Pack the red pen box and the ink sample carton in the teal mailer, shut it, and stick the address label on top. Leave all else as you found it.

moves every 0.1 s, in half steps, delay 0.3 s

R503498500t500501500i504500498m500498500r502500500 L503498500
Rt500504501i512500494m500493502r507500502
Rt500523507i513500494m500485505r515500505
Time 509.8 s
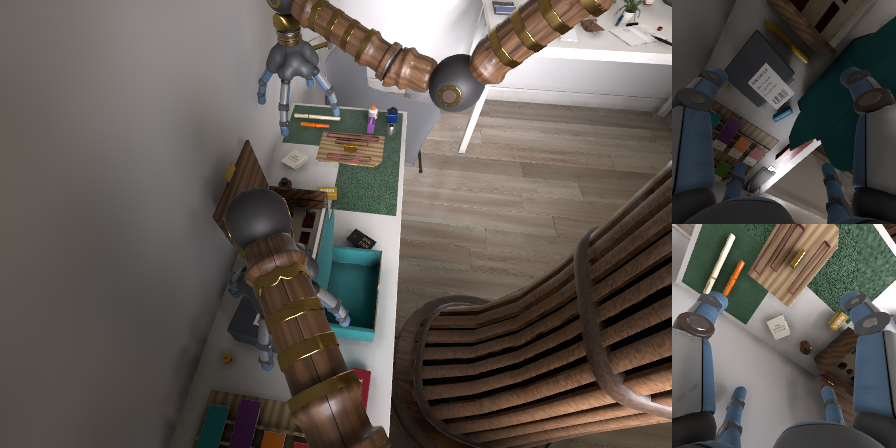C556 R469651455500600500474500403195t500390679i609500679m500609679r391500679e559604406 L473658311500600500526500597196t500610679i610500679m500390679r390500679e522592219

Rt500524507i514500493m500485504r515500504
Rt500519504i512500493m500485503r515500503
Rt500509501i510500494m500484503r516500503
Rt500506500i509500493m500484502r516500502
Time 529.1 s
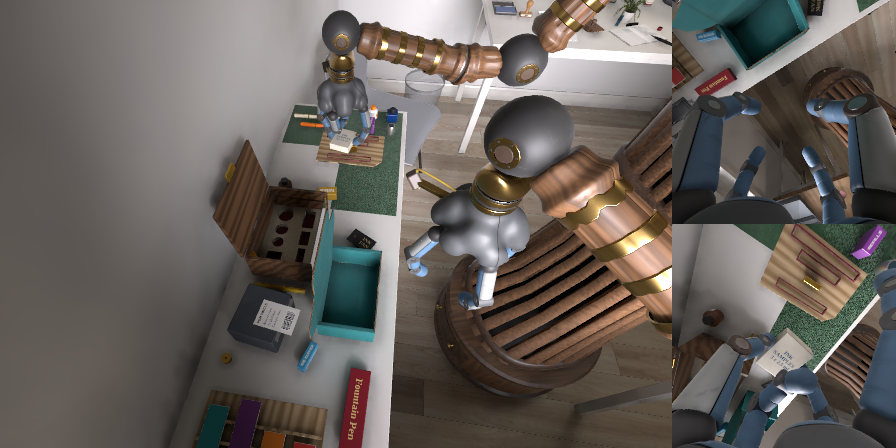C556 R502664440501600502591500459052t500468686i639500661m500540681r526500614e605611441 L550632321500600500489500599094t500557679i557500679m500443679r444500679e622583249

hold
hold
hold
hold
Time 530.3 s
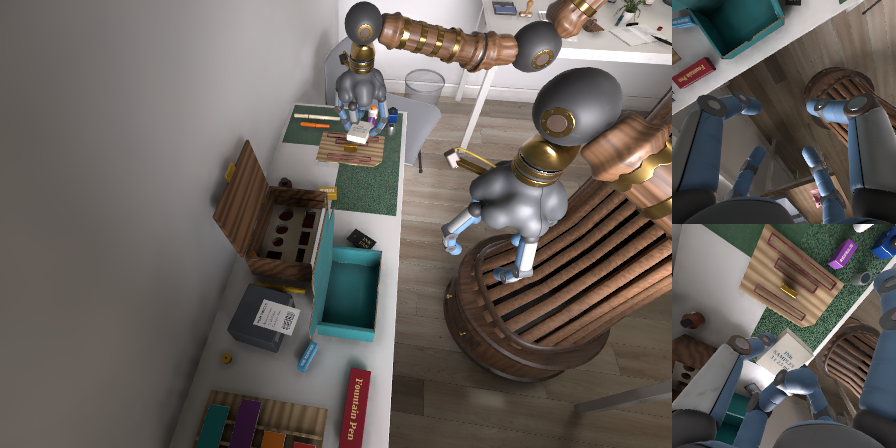C556 R512664447500600502593500462052t500468686i639500661m500540681r526500614e614611451 L563632329500600500485500599094t500557679i557500679m500443679r444500679e637583259

R502478453500514502500 L466492464498534500500
R501470434498520502500 L454492454498548502500e474448471
R500466420498528500500 L451492451500556502500e474442471
R499464416498532500500 L453492452500560500500e474446475
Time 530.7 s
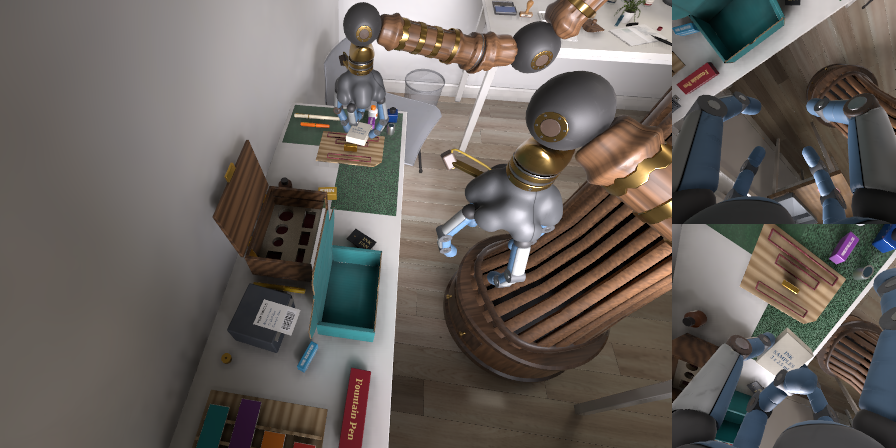C556 R511663443501600502591500460052t500468686i639500661m500540681r526500614e614611450 L561632327500600499493501600094t500557679i557500679m500443679r444500679e636581258

R501464414498536502500 L459492457498560502500e475448479
R503464416498538502500 L462492463498560502500
R501462416498540500500 L464490465498560502500
R499464416496542501500 L464490465498560502500
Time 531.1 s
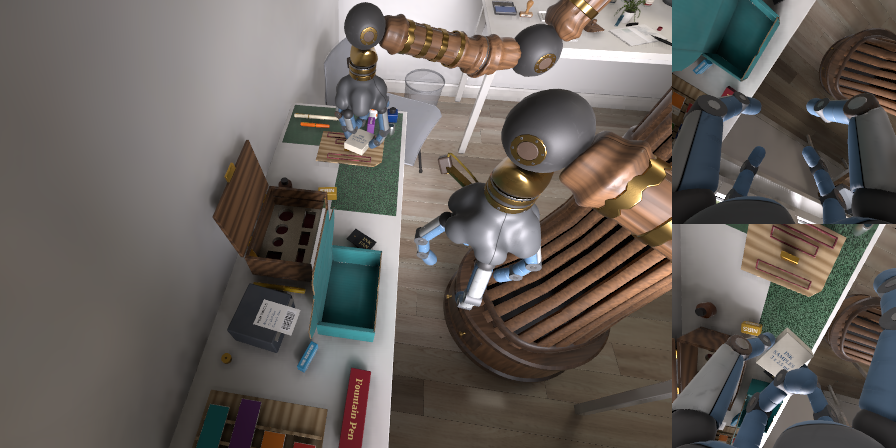C556 R511657429500600501583501444052t500468686i639500661m500540681r526500614e612609444 L551630317500600499528501596094t500557679i557500679m500443679r444500679e631569251

R501466416496544503500 L464492465496560503500e480458490
R501464416498546502500 L464492466496560503500e480458492
R501464416496546503500 L464492466498562502500e480462494
R499462416496546503500 L467494468498562502500e483466495
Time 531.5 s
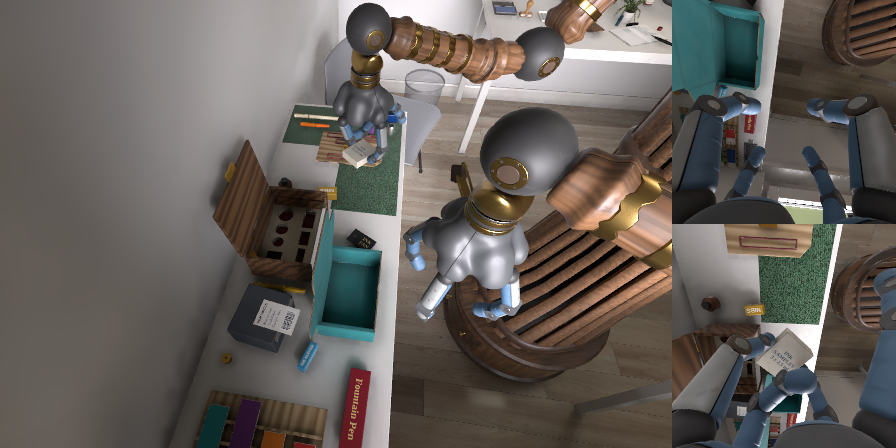C556 R511649409499600501562501422052t500468686i639500661m500540681r526500614e608606435 L542629308498600498569502573094t500557679i557500679m500443679r444500679e627559248

R500464418498546500500 L467492468498560502500e482472500
R500462418496546503500 L465490466498560502500e480472502
R501464416496544503500 L465492466496560503500e480472502
R501464416498542502500 L464492465496560503500e478474504
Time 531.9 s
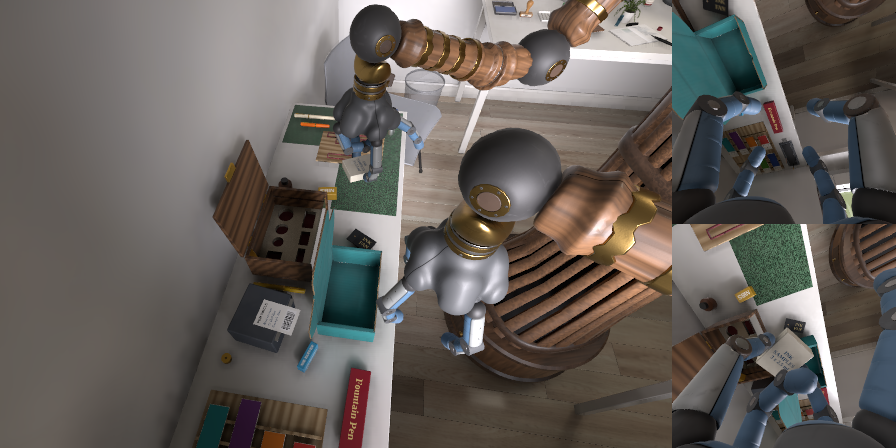C556 R510640387497600500527501404052t500468686i639500661m500540681r526500614e605602425 L532628299496600498596504527094t500557679i557500679m500443679r444500679e624550245

R501462416498540502500 L464492465498560500500e479476506
R501462418496538503500 L462492463498560500500e477476509
R501462418496536503500 L459492461496560503500
R501464418498534502500 L455490458496560503500
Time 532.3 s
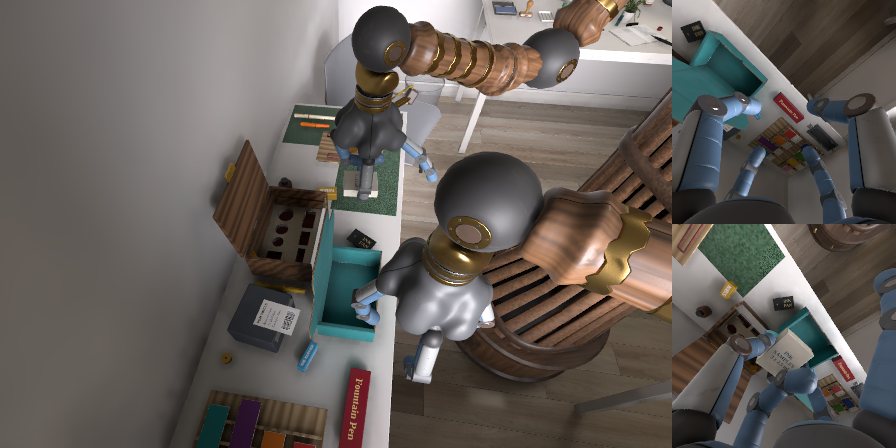C556 R510633368495600500492500400052t500468686i639500661m500540681r526500614e602595413 L524627291494600499598505480094t500557679i557500679m500443679r444500679e620544245

R501466424498528502500 L454490454498558502500
R500468433498520500500 L452490455498552502500
R502476451498514500500 L462490465496538503500
R502484471498510502500 L477492478496524503500e475488517
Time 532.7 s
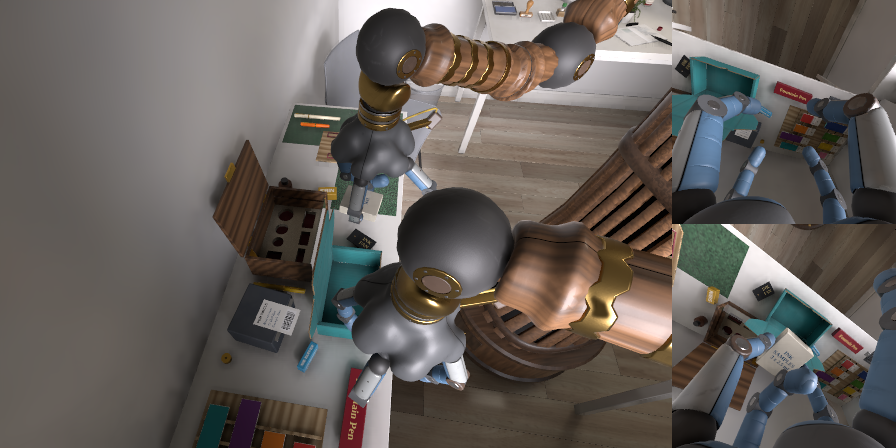C556 R509625349494600501464499407052t500468686i639500661m500540681r526500614e599586401 L514625281494600500578505438094t500557679i557500679m500443679r444500679e616539247

R504492489 L492494491
hold
L503498505500500500500
hold
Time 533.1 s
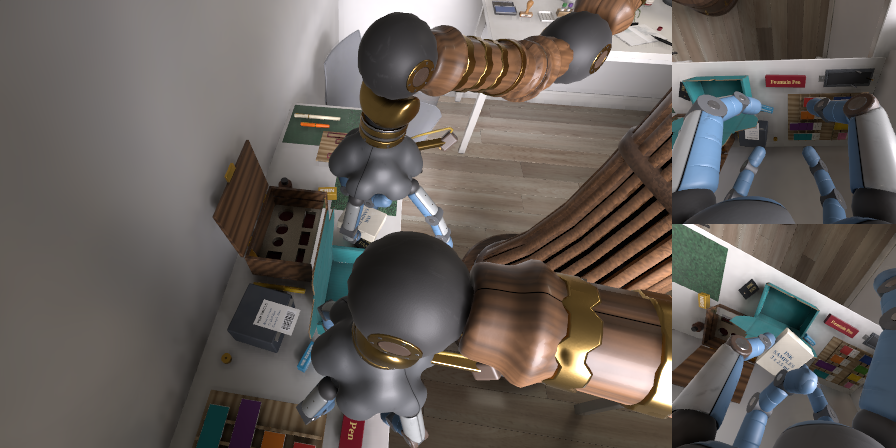C556 R509620336494600502452498412052t500468686i639500661m500540681r526500614e597579393 L505624273494600502556505417094t500557679i557500679m500443679r444500679e611536250

R501498504
hold
hold
R503496505
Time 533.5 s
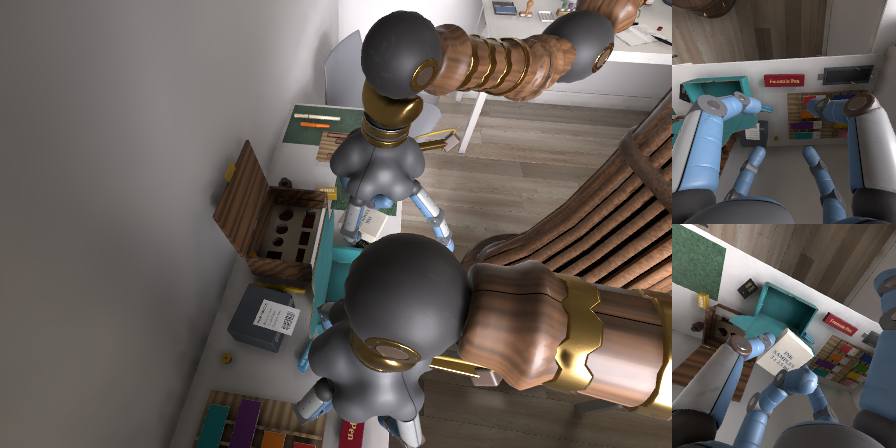C556 R509620336493600501452498412052t500468686i639500661m500540681r526500614e598578393 L505624273494600502555505417094t500557679i557500679m500443679r444500679e611536250

L505494505
R503498505
hold
hold
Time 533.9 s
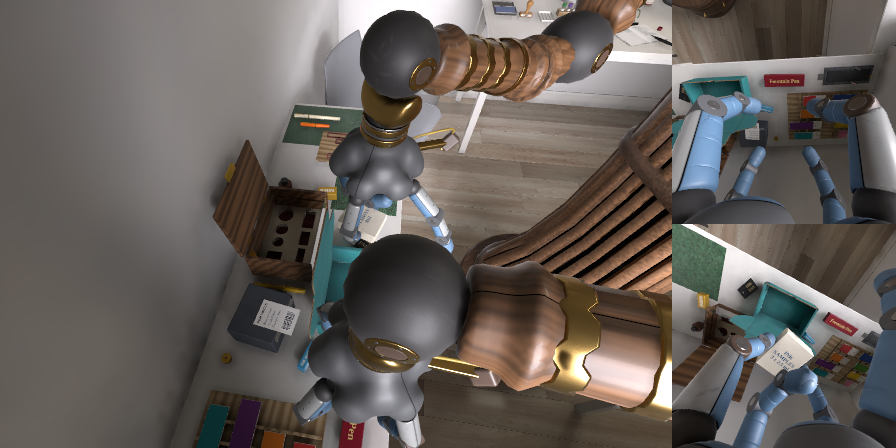C556 R509620336493600501452498412052t500468686i639500661m500540681r526500614e597579393 L505624273494600502555505417094t500557679i557500679m500443679r444500679e611536250

hold
R503500504 L501500504
R503506504e494498491 L503506504e491514508
R503516504e494510491 L503516504e493524507
R502526502500502500500e493520495 L502526502e491532508
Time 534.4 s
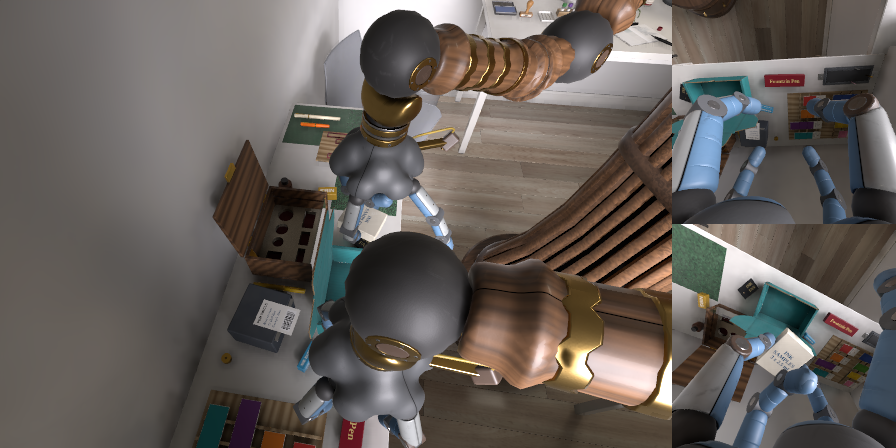C556 R509620336493600501452498412052t500468686i639500661m500540681r526500614e597579393 L505624273493600502555505417094t500557679i557500679m500443679r444500679e611536250

R502534502e493526495 L502534502e491538508
R503542504e493532497 L503542504e492546510
R503550504e494534499 L503550504e492552510
R503544504e494532499 L503544504e492548510
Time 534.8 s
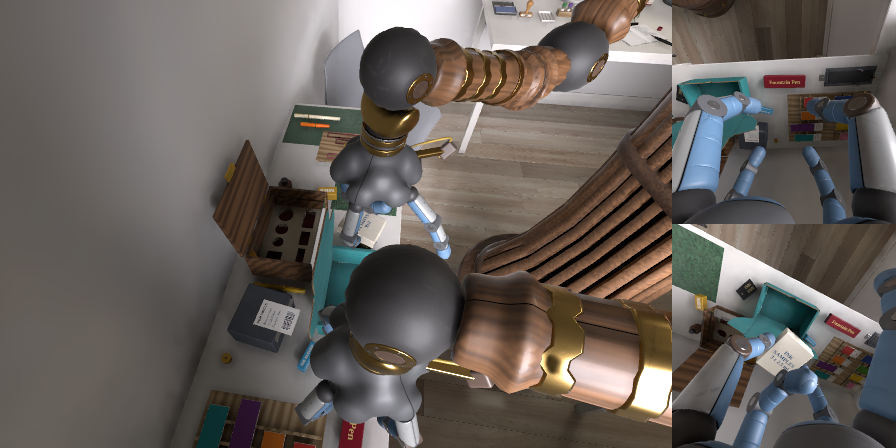C556 R509625336493600501452498413052t500468686i639500661m500540681r526500614e598583393 L505629273493600502555505417094t500557679i557500679m500443679r444500679e611540250

R503536504e493530497 L502536502e491542508
R503534504e493530497 L502534502e491540508
R503536504e493530495 L503534504e491542508
R502536502e493530495 L501534504e491544508
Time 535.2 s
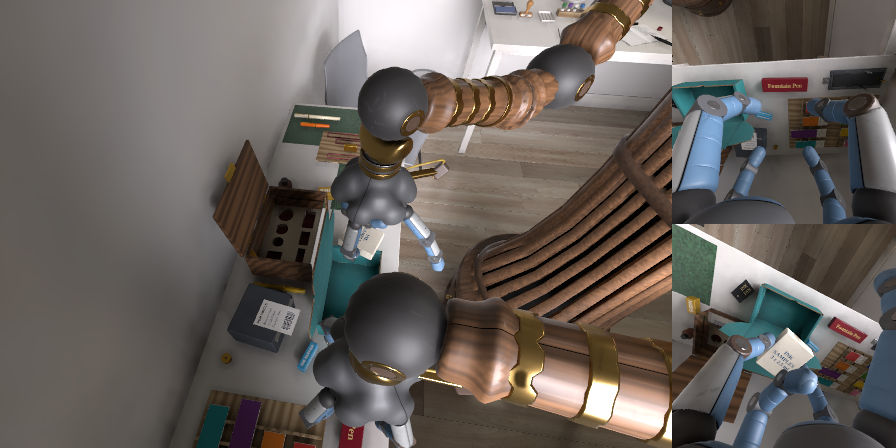C556 R509635337493600501452498413052t500468686i639500661m500540681r526500614e598592393 L505640273494600502555505417094t500557679i557500679m500443679r444500679e611550250

R502538502e493532497 L500538502e491544508
R501540504e493532497 L502540502e493546507
R501538504e493532497 L503536504e493544507
R502538502e493532497 L503538504e493544507
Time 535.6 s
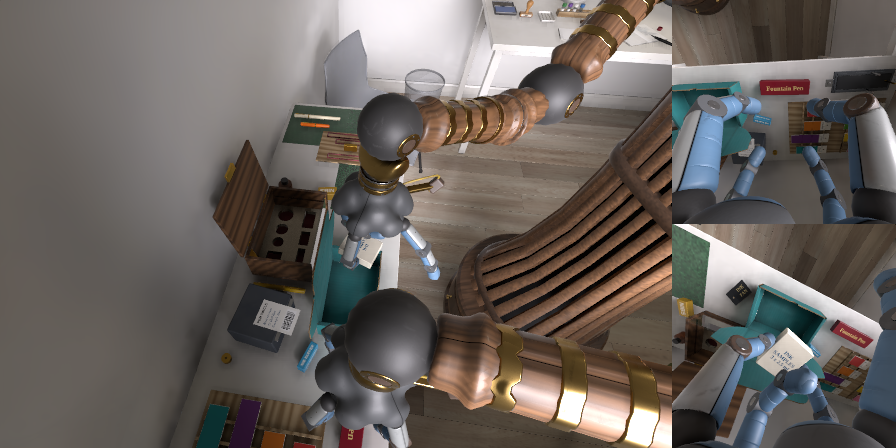C556 R509644336493600501452498413052t500468686i639500661m500540681r526500614e598601393 L505648273493600502555505417094t500557679i557500679m500443679r444500679e611559250

R503538504e493532497 L503538504e493544507
R503540504e493532497 L502540502e493544507
R502538502e493532497 L502538502e493544507
R502538502e493532497 L503536504e493544507
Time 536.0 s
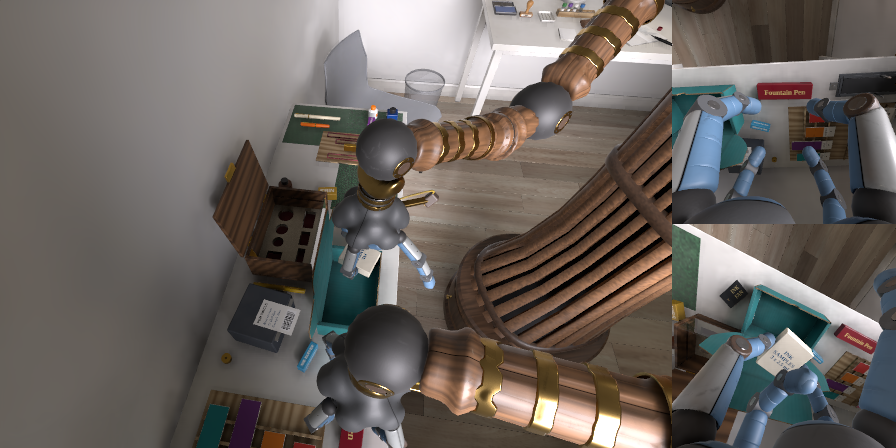C556 R509654337493600501452498413052t500468686i639500661m500540681r526500614e598610393 L505658273493600502555505417094t500557679i557500679m500443679r444500679e611568250

R503536504e493532497 L503536504e493544507
R503536504e493532497 L502536502e493544507
R503538504e493532497 L502538502e493544507
R502536502e493530497 L500536502e491542508
